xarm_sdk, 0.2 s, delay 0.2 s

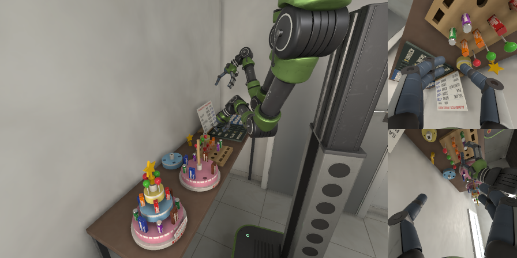R 409 -439 1262, 31 53 -79, -87 50 0, 100, tips 0 -59 146, 12 58 147, -12 58 147. L 396 -317 987, 21 -36 -91, 87 49 0, 28, tips 0 23 145, 12 -22 147, -12 -22 146. Base. Camera 172 773 1514, 32 -85 -42, -94 -34 -5
right.set_servo_cartesian([409.2, -439.0, 1262.2, 179.9, 38.0, -120.0])
right.set_gripper_position(672)
right.move_thumb(0.0, -58.9, 145.7)
right.move_index(11.5, 57.9, 146.7)
right.move_middle(-11.5, 57.9, 146.7)
left.set_servo_cartesian([396.3, -316.7, 987.4, 179.9, 24.9, 119.5])
left.set_gripper_position(190)
left.move_thumb(0.0, 23.1, 144.9)
left.move_index(11.5, -22.1, 146.6)
left.move_middle(-11.5, -22.4, 146.3)
base.move(0.0, 0.0, 0.0)

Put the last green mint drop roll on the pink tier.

right.set_servo_cartesian([409.3, -439.3, 1262.1, 179.9, 38.0, -120.0])
right.set_gripper_position(675)
right.move_thumb(0.0, -59.5, 145.7)
right.move_index(11.5, 57.5, 147.0)
right.move_middle(-11.5, 57.6, 147.0)
left.set_servo_cartesian([395.3, -316.5, 935.5, 179.9, 25.1, 119.5])
left.set_gripper_position(194)
left.move_thumb(0.0, 23.6, 144.9)
left.move_index(11.5, -22.7, 146.5)
left.move_middle(-11.5, -22.5, 146.2)
base.move(0.1, 0.0, 0.0)
